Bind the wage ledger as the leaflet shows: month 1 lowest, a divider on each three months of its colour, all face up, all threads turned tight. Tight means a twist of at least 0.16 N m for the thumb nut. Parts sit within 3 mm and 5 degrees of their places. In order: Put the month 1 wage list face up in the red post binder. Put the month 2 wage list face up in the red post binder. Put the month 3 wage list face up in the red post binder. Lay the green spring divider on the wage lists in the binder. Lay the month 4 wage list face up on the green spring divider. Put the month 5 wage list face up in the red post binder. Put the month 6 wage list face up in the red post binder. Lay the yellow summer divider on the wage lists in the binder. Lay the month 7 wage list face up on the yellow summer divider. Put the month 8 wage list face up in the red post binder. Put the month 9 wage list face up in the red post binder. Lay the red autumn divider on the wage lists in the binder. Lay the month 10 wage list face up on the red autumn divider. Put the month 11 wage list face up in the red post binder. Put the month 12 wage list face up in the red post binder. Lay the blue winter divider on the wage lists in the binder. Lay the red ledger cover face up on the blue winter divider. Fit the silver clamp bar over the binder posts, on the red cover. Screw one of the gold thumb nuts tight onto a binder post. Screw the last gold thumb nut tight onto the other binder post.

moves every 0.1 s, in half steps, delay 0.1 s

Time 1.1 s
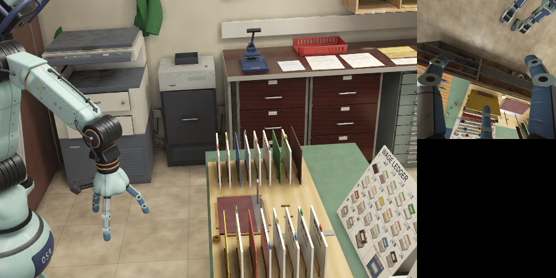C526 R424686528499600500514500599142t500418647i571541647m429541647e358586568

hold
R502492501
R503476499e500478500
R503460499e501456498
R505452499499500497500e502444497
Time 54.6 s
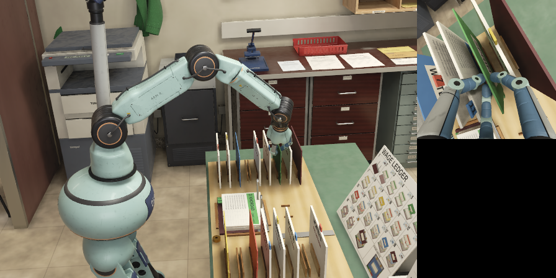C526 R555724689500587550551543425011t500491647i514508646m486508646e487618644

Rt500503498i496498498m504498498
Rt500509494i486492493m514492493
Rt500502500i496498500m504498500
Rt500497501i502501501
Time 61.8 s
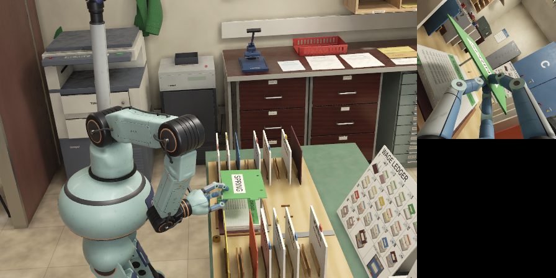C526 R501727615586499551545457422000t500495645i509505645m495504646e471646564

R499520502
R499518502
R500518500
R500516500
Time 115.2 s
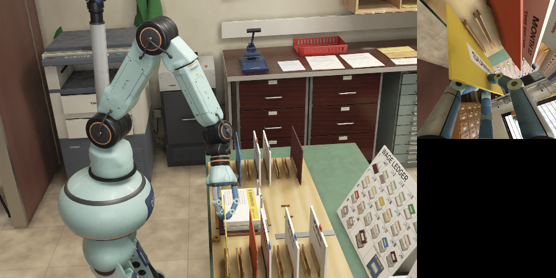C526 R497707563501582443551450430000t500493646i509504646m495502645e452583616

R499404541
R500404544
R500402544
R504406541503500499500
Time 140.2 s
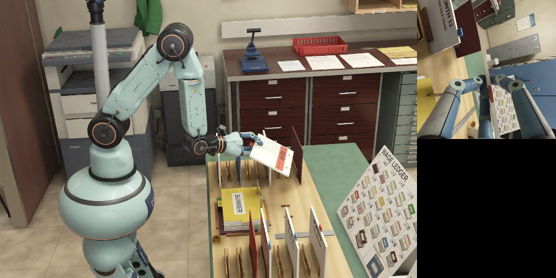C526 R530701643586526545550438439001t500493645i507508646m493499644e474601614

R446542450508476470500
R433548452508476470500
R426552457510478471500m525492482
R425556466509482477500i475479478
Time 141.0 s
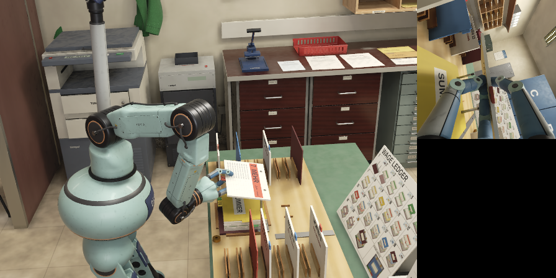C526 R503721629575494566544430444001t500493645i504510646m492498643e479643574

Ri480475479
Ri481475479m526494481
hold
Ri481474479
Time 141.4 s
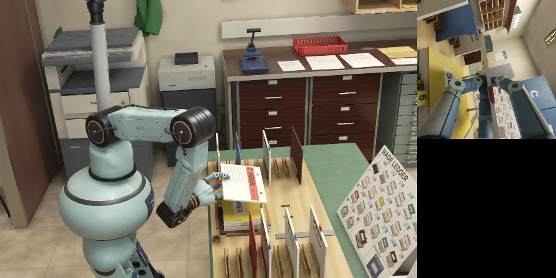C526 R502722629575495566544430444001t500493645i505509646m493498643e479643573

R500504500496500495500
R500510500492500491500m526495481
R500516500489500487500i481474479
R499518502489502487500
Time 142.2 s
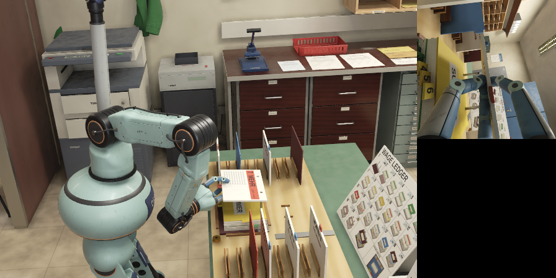C526 R502728629575492566534419452001t500493645i505509646m493498643e480651573

R500516500m526497482
R500514500i482472479
R500508500
hold
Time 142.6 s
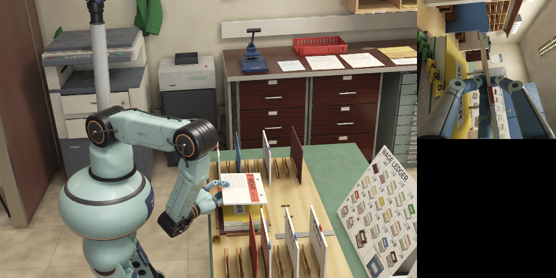C526 R502731629575492566534419452001t500492645i505509646m493498643e480654572

R500500500m526498483
Ri483472480
R500502500i483471479
R500506500500500504500m526499483
R500512500499500509500
R502516501500502512500i483471479
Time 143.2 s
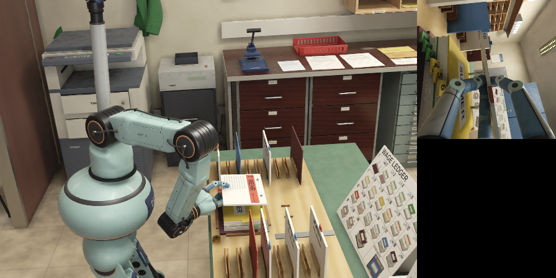C526 R502732629575494566536420452001t500492646i506508646m493498643e480654572

R502518501499502513500m526499483
R501516503499500513500
R500512500499500509500t500516490i481485485m518493487
R500508500500500504500t500506497i494493496m507498496
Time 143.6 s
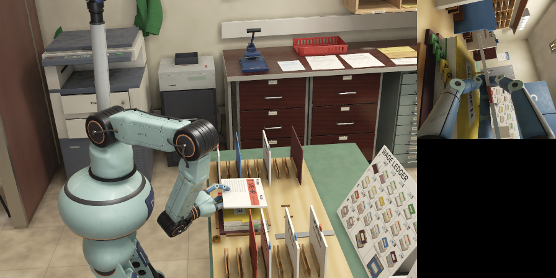C526 R502736630575502566544424452001t500492646i506508646m493499643e481653573

Rt500499500i501500500m499501500
Rt500497500i504500500m498502500
Rt500496500i505501500m496503500
Rm498503500
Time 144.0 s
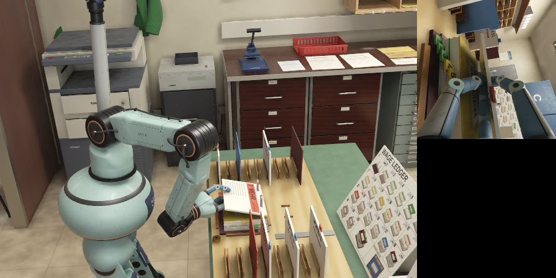C526 R502736630575502566544424452007t500489646i508511646m490499644e481654573

Ri503500500
hold
Rm499503501
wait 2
R488500500t500497500i503500500m496507502
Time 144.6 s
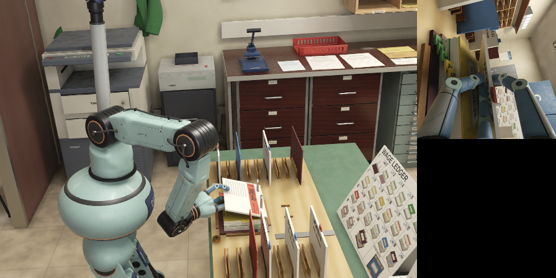C526 R502736630575502566544424452011t500487646i511511646m488501644e481654573

R475500499t500496500i504499500m494510502
R468500500t500496500m494511502
R468502500t500495500i505499500m494511502
R468504500m496510501
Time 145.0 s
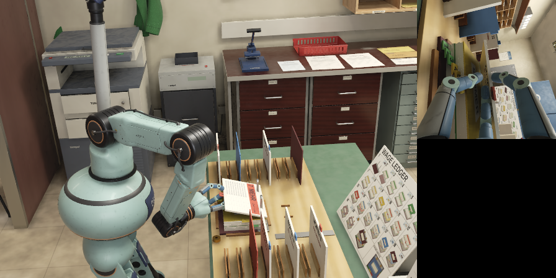C526 R496736630575502566544424452022t500482646i515510646m481511646e477656568

R463504499m497507501
R458504501i501500500m499504501
R456500500
R461476500m502499500
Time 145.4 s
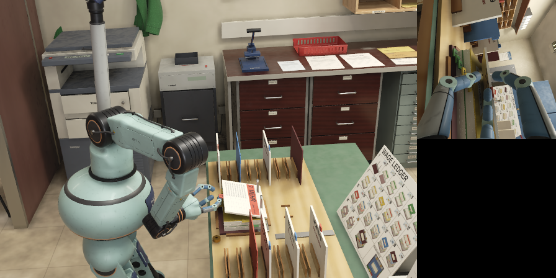C526 R486736630576502566544424452030t500480646i518510647m478517648e470659561

R473450498m503498500
R505434484496504507500m504494499
R541428466491508516500
R565438452485512521500m502496499
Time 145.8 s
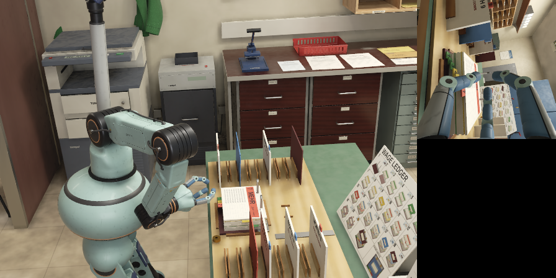C526 R488724626577509563547425453026t500480646i518510647m481513647e466640561

R575454447484518523500
R577464448486520524500m501499500
R574470448483520525500
R571472453483522525500
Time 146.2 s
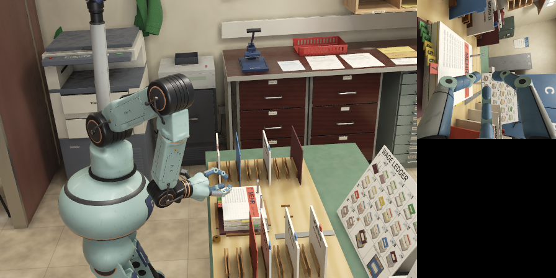C526 R504717614581531550554429456025t500480646i518510647m482511647e464611578

R569472457484524523500
R567474460484526523500
R564476461484526523500
R563476460483526525500
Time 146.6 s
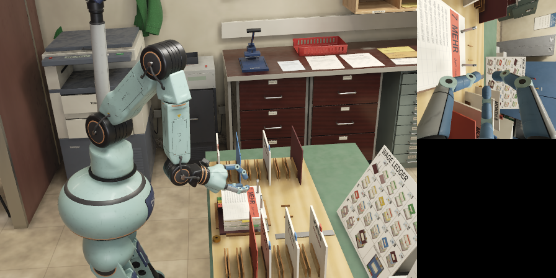C526 R520711603581552528559434453025t500480646i518510646m482511647e460595595

R560476461483524525500
R559478463484524523500
R560480461484526523500
R558482460484526523500
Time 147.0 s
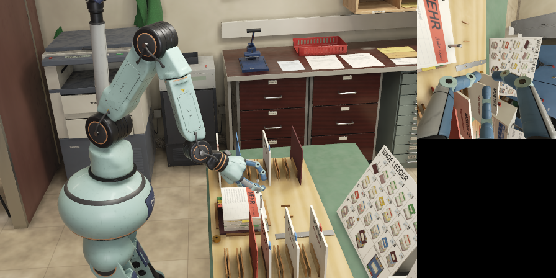C526 R531707595575566510561438450025t500480646i518510646m482511647e455587607

R554484460484526523500
R555484458484526523500
R553484457484526523500
R550488457486526524500
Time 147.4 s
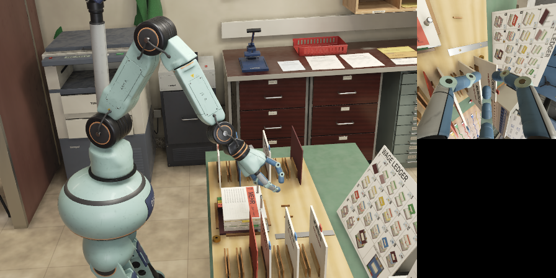C526 R543704585562577488561443445025t500480646i518510647m482511647e456586613

R549490459486524524500
R550490457483524525500
R550488457483526525500
R547490458484526523500
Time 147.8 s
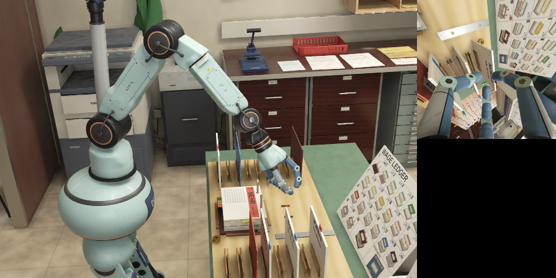C526 R552702576544585469560447440025t500480646i518510647m482511647e463591615

R545496459483526520500
R544500461483526520500
R540502463485526521500
R537508464484528523500
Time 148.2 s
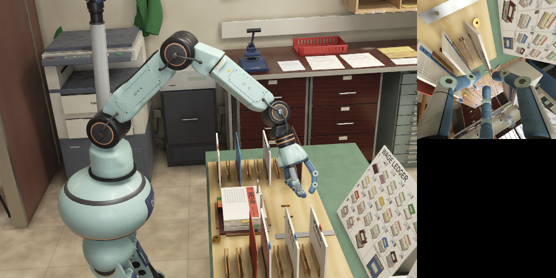C526 R562701566519586452555450433025t500480646i518510647m482511647e475602614

R536518466483526520500
R529538470485522517500
R520554477489518515500
R510554487493510508500
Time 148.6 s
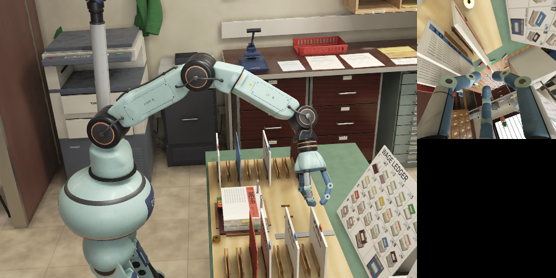C526 R567708561501583444551451429025t500480646i518510647m482511647e488621613

R502542497
R499522502
hold
hold
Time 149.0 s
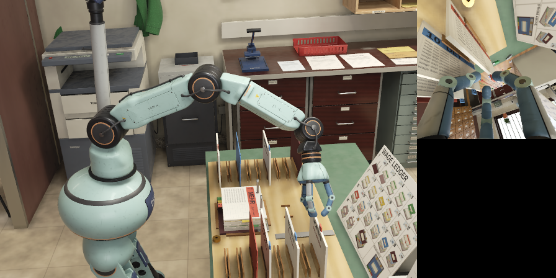C526 R567714561500582442550450429025t500480646i518510646m482511647e490625613

hold
hold
R500512500
R500524500
R500532500
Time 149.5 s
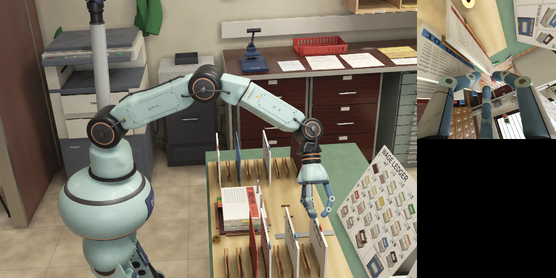C526 R567716560500582442551450430025t500480646i518510647m482511647e491626613

R500532500m500499500
R499530502t500504498i494497497m506496497
R500524500t500502500i498499500m502499500
R500524500t500505498i492496496m508496496
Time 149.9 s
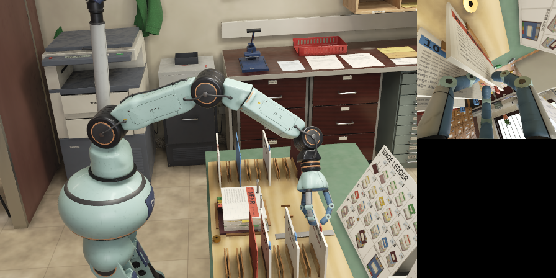C526 R567723561500582442551450429018t500482645i515508645m486508645e492630613

R500522500t500510496i486492493m514492493
R500512500t500501500i498499499m503498499
Rt500504499i495497498m506497498
Rt500498503i507503504m494506504
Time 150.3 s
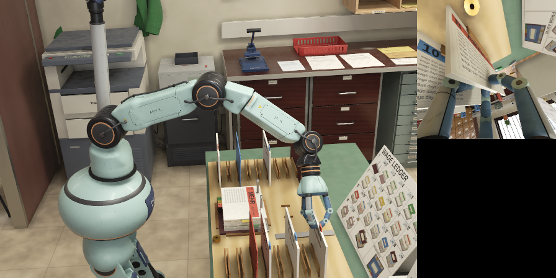C526 R567725561500582442550450430009t500486644i511507644m490504643e493631613

Rt500500502m494505503
Rt500500502
Rt500503501i502501501
Rt500504501
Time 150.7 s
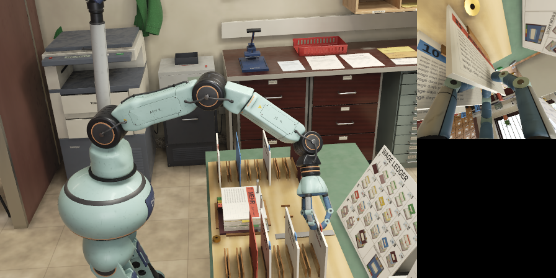C526 R567726560500582442551450430016t500487647i516509647m485509646e493631612

Rt500505500
Rt500505500
Rt500506500
Rt500504498i494497497m504498498
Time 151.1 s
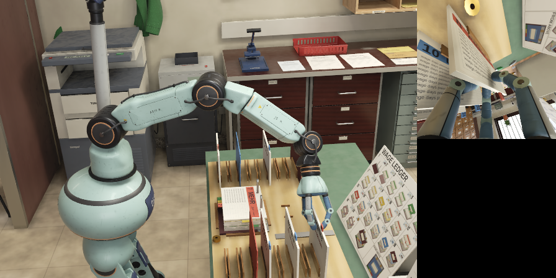C526 R567725560500582442551450430013t500493647i516509647m485509646e493631612

Rt500512493i483490491m516491492
Rt500519487i473485483m526485484
Rt500515491i479488487m519489489
Rt500514492i481489488m513492492
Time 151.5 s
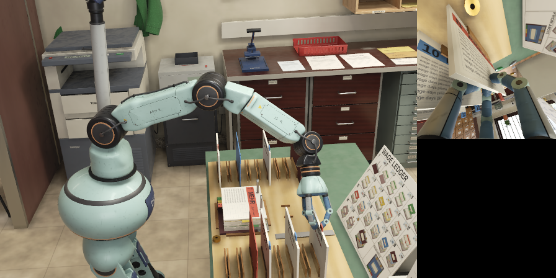C526 R567726560500582442551450430001t500496645i512507645m494504643e493631612

Rt500514491m512492491
Rt500515491i480488487m513492491
Rt500515490m514492490
Ri479488486m514491490
R500496500t500516489i478487485m515491489
R500480500
R501458503t500517489i477487484m516490488
R501434505i477486484
R500416512t500518488i475485482m517489486
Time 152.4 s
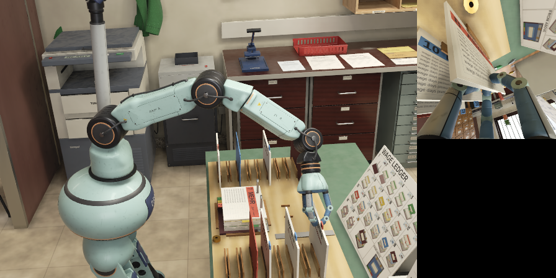C526 R567720561500582442551450430001t500496645i512507645m494504643e491626613

R499406525t500519487i474485481m519488485
R498404536
R499404541i475484481
R500402544
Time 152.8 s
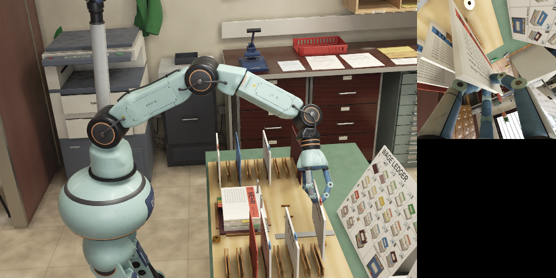C526 R567699567501582443551450430001t500496645i511508645m494504642e486615617

R500402544500500500500
R497408540503500499500
R493428535511496490500
R488452528520492482500
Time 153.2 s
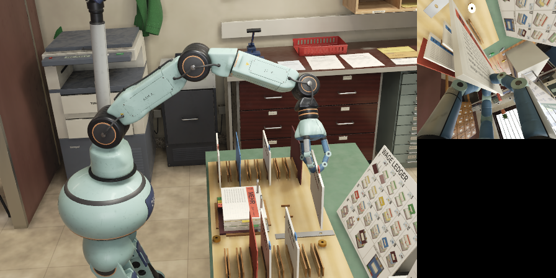C526 R567679576502583444550451429001t500496645i511507645m494504642e480606621

R483476520525492477500
R480496514524492475500
R481508512523490472500
R479512513523490472500
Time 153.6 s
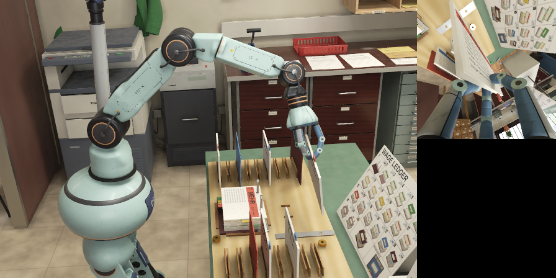C526 R563676581524589462546455424001t500496645i511507645m494504642e467593620

R477520516522492471500
R474524517520494470500
R472528521516494468500
R468532523513496466500
